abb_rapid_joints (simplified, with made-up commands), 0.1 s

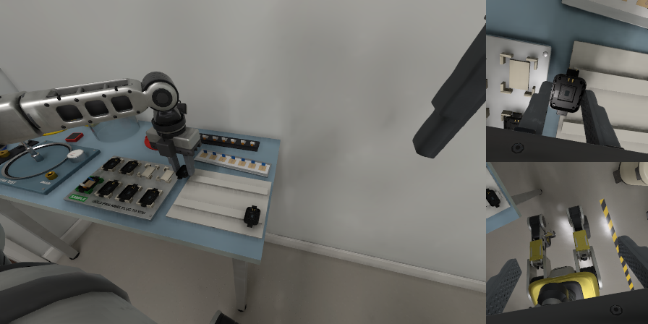R joints 139 34 -88 112 -41 101 -97, 267 -97 334, 0 0 -100, 0 -100 0, 110. L joints 75 75 -77 115 86 -90 48, 378 334 54, 1 -1 -100, 14 -99 1, 34. Torso joints 326. Base. Head 25 42. Camera 116 36 406, 67 31 -67, 42 -91 0
T_ROB_R: MoveAbsJ [139.0,34.3,-88.3,111.5,-40.9,100.5,-97.2], v10, fine, tool0;
T_ROB_R: g_MoveTo 110.0;
T_ROB_L: MoveAbsJ [75.2,75.1,-76.8,115.5,86.2,-90.2,48.2], v10, fine, tool0;
T_ROB_L: g_MoveTo 34.2;
Set_torso [326.4];
Set_base [0.0,0.0,0.0];
Set_head [25.0,42.1];

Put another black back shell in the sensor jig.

T_ROB_L: MoveAbsJ [73.9,81.7,-76.0,113.0,87.0,-89.1,40.3], v300, fine, tool0;
T_ROB_L: g_MoveTo 30.2;
Set_base [-0.1,0.0,0.0];
